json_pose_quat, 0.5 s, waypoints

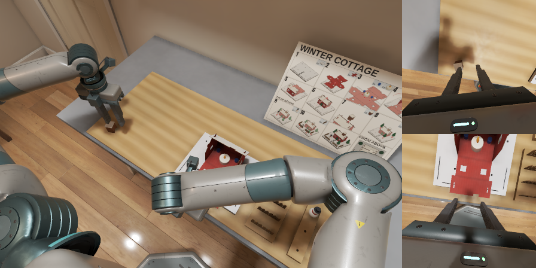R 344 135 52, 26 4 -96, 15 -99 0, 70. L 361 540 87, -3 -2 -100, 48 -88 1, 44. Base. Camera 212 -34 759, 39 38 -84, 67 -74 -2
{"right": {"position": [0.344, 0.135, 0.052], "rotation": [0.010, -0.988, -0.074, -0.132], "gripper": 0.070}, "left": {"position": [0.361, 0.540, 0.087], "rotation": [0.008, 0.969, 0.246, -0.018], "gripper": 0.044}, "base": [0.000, 0.000, 0.000]}

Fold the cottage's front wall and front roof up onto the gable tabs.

{"right": {"position": [0.345, 0.135, 0.052], "rotation": [0.009, -0.988, -0.074, -0.133]}, "left": {"position": [0.344, 0.572, 0.072], "rotation": [-0.001, 0.966, 0.259, 0.000]}}
